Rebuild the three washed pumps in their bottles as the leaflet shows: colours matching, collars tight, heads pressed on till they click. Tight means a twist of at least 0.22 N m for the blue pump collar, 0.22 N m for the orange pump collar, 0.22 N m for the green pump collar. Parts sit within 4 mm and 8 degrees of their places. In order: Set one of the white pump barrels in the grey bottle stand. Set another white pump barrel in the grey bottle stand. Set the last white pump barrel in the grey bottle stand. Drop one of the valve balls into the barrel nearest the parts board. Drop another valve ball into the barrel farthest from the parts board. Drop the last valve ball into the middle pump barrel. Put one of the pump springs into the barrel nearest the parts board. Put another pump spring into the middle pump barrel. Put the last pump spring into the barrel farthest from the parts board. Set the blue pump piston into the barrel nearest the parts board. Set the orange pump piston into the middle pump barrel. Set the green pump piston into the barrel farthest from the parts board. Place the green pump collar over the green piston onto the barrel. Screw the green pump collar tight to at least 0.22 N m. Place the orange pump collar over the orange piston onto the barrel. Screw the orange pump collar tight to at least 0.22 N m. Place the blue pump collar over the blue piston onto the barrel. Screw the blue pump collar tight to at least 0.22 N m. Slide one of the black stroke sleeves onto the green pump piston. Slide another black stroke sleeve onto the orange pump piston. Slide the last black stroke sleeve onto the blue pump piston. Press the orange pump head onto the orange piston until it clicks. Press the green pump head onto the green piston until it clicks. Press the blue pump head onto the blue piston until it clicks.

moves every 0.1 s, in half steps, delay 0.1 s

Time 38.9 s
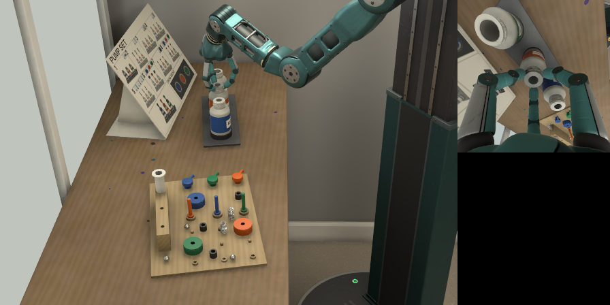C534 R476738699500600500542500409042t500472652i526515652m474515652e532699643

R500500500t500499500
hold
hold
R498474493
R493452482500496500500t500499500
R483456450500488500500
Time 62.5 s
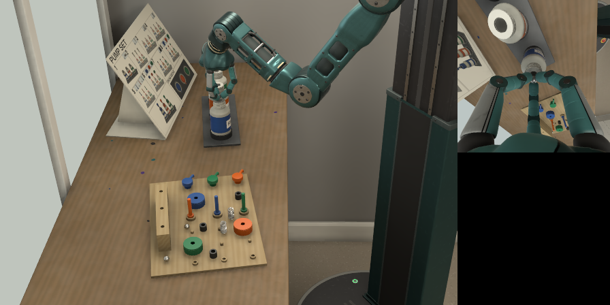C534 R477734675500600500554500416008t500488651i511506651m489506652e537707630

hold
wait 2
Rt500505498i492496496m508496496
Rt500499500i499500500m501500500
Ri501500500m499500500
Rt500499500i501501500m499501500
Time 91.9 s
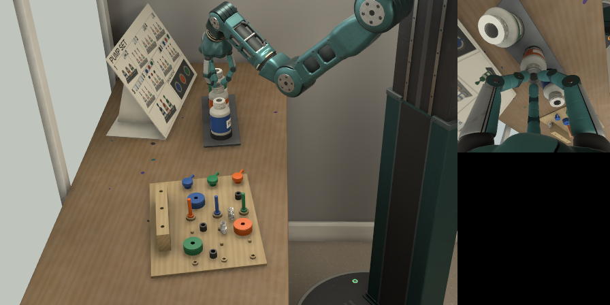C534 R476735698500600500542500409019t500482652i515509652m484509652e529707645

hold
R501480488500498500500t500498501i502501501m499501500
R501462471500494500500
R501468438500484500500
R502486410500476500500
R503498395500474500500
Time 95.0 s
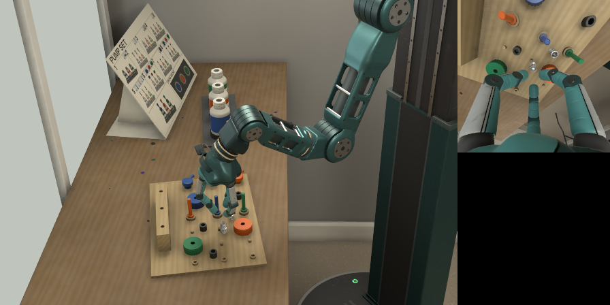C534 R478750564500600500600500505023t500480653i517510653m483510652e547724593

hold
hold
hold
hold
R502516501
R502532501
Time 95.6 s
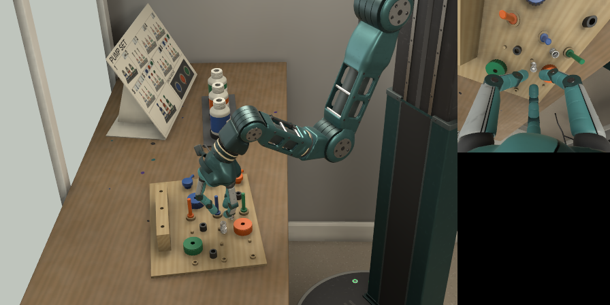C534 R478751564500600500600500505023t500480653i517510653m483510652e547724593

R500538500
R500536500
R500530500
R500520500
R500514500
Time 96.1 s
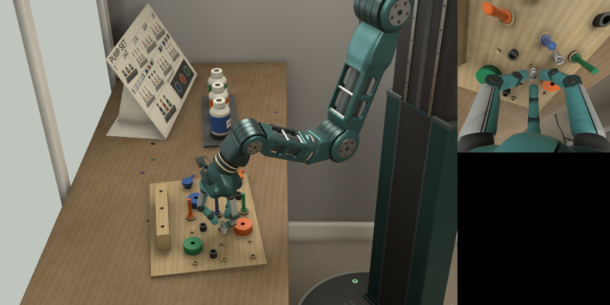C534 R479759564500600500600500505023t500480653i517510653m483510652e550725594

R500512500
hold
hold
Rt500503500i497498500m502499500
Rt500506500i495497500m504498500
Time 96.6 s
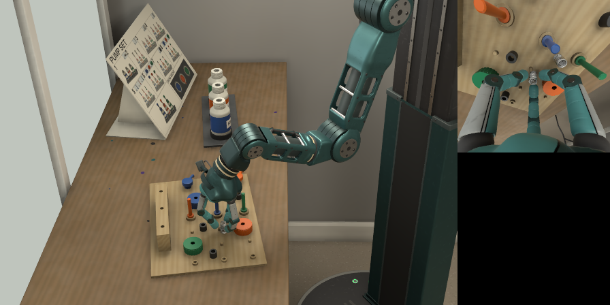C534 R479762564500600500600500505022t500481653i517510653m483510652e551726595

hold
Rt500506500i495497500m504498500
Rt500505500i495497500m504498500
Rt500503498i496498498m504498498
Rt500506496i492495494m508496495
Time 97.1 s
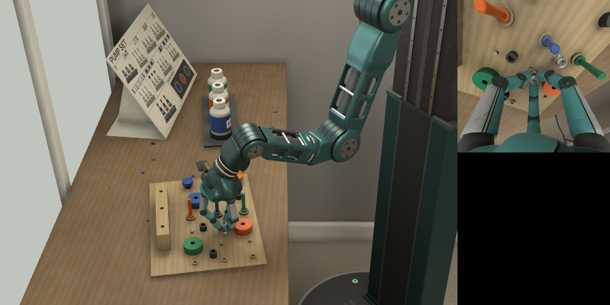C534 R479762564500600500600500505012t500487654i512507654m486508653e551726595

Rt500509495i488493492m512493493
Ri489494493m511494494
Rt500508496
hold
hold
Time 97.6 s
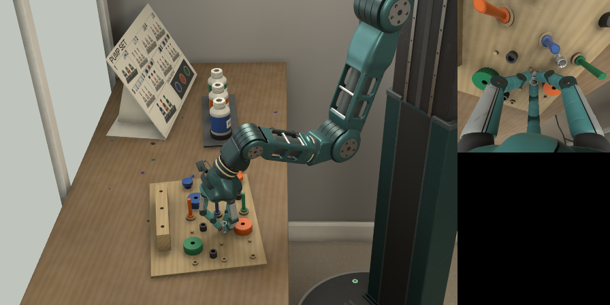C534 R479762564500600500600500505011t500487652i511507652m487507652e551726595

R501478506500502500500
R504454515500506500500
R509438539500512500500
R515436564500520500500
R518440580500526500500
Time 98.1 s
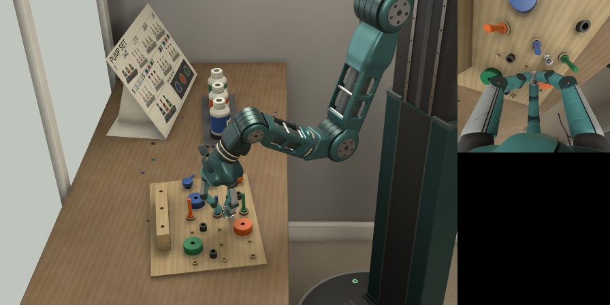C534 R480751570500600500600500498011t500487652i511507652m487507652e550725595

R516448586500528500500
R512456591501528498500
R507464595501526498500
R500470597501526498500
R496474599501526498500
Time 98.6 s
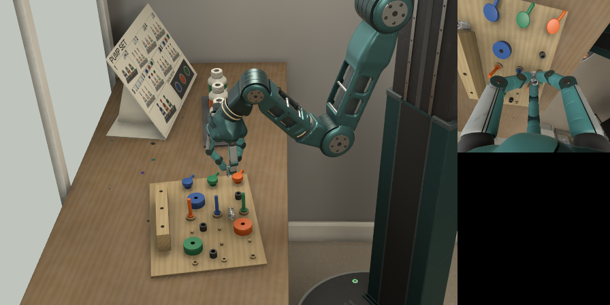C534 R483739595500600499596500473011t500487652i511507652m487507652e548726601

R493476600503526500500
R493478600503526500500
R492480598500526500500
R492480598500526500500
R492482598503526500500
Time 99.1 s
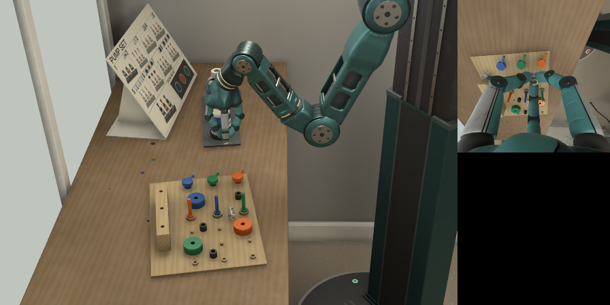C534 R481733622500600499587500450011t500487652i511507652m487507652e542724610

R491482600503526500500
R491482600502526501500
R491482600500526500500
R492482598501526498500
R491482600503526500500
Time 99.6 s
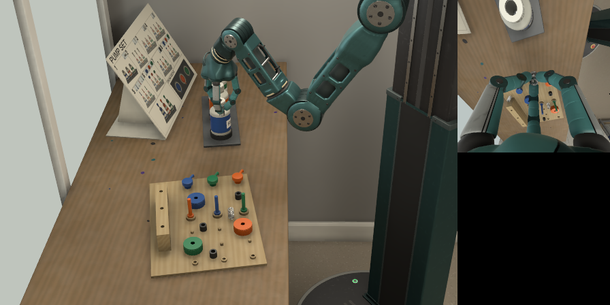C534 R479728650500600499571499430011t500487652i511507652m487507652e535719622

R491488600502526501500
R493494594502524501500i490495495
R496506566502516501500
R497516538502510501500
R498514516
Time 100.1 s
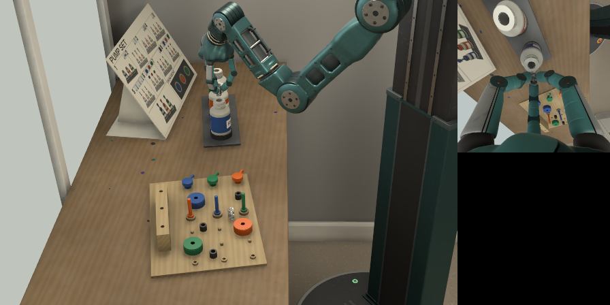C534 R477727674500600499555500417011t500487652i512507652m487507652e530712634

R499508504
R499504502
hold
R502500501500502500500
hold
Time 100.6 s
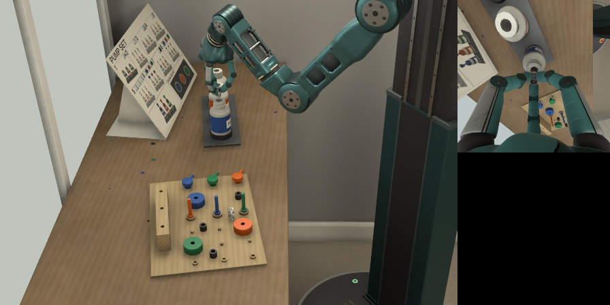C534 R477729675500600500554500416011t500487652i512507652m487507652e531713634

hold
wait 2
R500508500
R500516500
R500520500
R500522500
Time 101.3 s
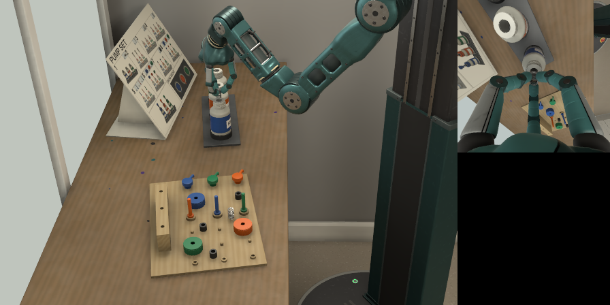C534 R477731675500600500554500416011t500487652i512507652m487507652e532714633

R500514500
R500504500
hold
hold
R500508500
R500514500
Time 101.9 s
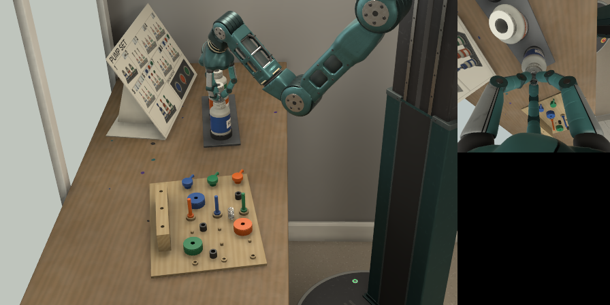C534 R477733675500600500554500416011t500487652i512507652m487507652e533715633

R501512498
Rt500506497i492496496m508495495
R500502500t500502499i497499499m503498499
Rt500499500i501500500m499500500
Rt500499500i501501500m499501500
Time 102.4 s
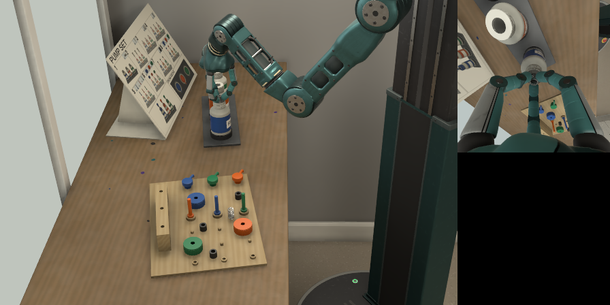C534 R477735675499600500554500416012t500486652i512507652m487508652e533715632

Rt500498500i502501500m498501500
Rt500497500i502501500m498501500
Rt500496500i504502500m497502500
Rt500497500i504503500m496502500
Ri505503500m496502500
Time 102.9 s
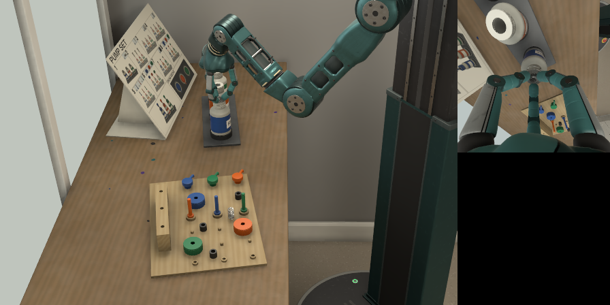C534 R477735675500600500554500416018t500482652i514508652m485509652e533715632

Ri504502501
Rm501500500
hold
hold
hold
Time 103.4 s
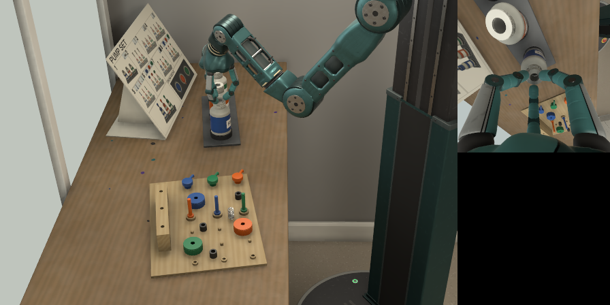C534 R477735675500600500554500416022t500481652i517510652m483510652e533715632

R501480488500496500500
R503464472500490500500i502501502
R504474438500480500500t500499500i500500501
R506496405500472500500i499499500
R508508392500468500500
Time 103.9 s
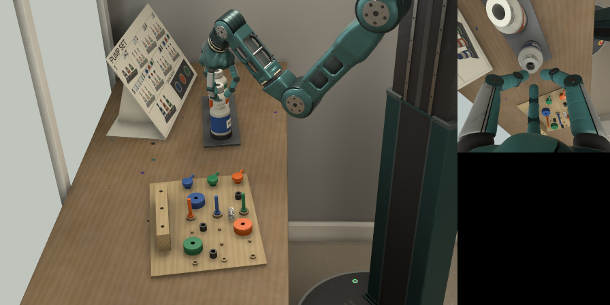C534 R477731665500600500563500422023t500481652i518511653m483510652e534717627

R508514392500468500500
R507518393498468499500
R507518393498468499500
R507518396498468499500
R507518393498468499500
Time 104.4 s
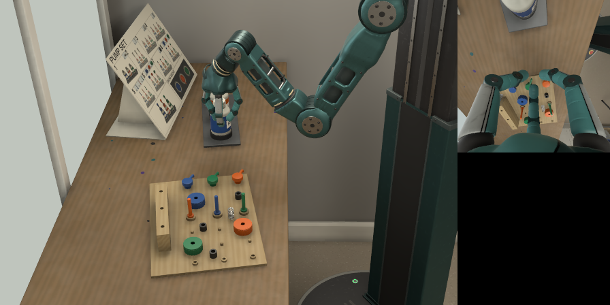C534 R480735635500600501584500445023t500481652i518510653m483510652e542723614

R507518393497468500500
R507518393499466502500m500500501
R509520394500466500500
R507520396498466499500
R506518398498464499500
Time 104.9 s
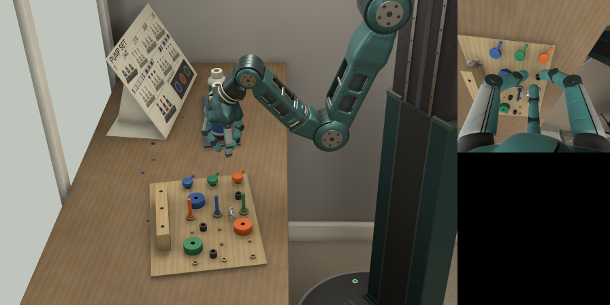C534 R482739609500600501596501471023t500481652i518510653m483510653e548726606

R505518399497464500500
R506522405497464500500
R506526415500466500500
R502528440500476500500
R501530466497486500500
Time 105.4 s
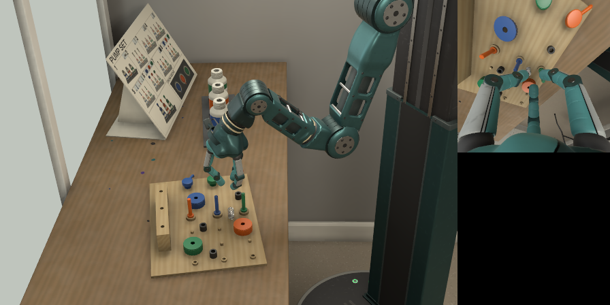C534 R483746580500600501600500507023t500481652i517510653m483510653e552726599

R501522486497494500500
R500512493
R500504497500498500500
hold
hold
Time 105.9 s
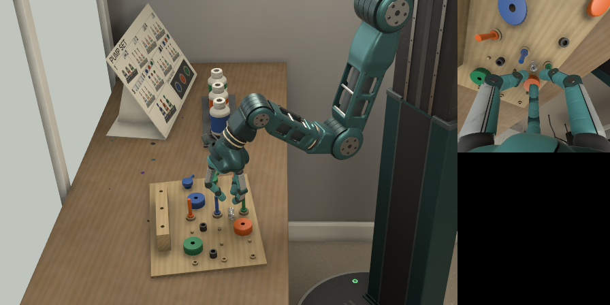C534 R483750577500600500599500512023t500481652i517510653m483510653e553727599

hold
hold
R500516500
R500532500
R502538501
